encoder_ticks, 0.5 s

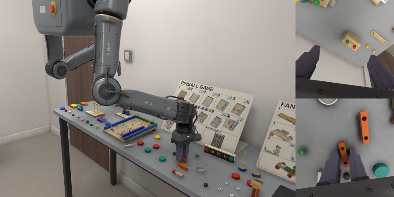R joints -17 5 32 91 -50 -73 -64, 262 -420 15, 0 0 -100, -99 12 0, 21. L joints -3 4 4 120 4 -104 19, 434 302 251, 22 7 -97, -43 90 -4, 94. Torso joints 616. Base. Camera -486 -938 536, 68 67 -28, 71 -71 3
1850,2106,2409,3086,1477,1219,1325,21,2013,2094,2089,3409,2099,863,2263,94,616,0,0,2048

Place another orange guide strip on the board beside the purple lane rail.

1850,2106,2410,3086,1477,1219,1325,0,2013,2095,2089,3409,2099,863,2263,94,616,0,0,2048
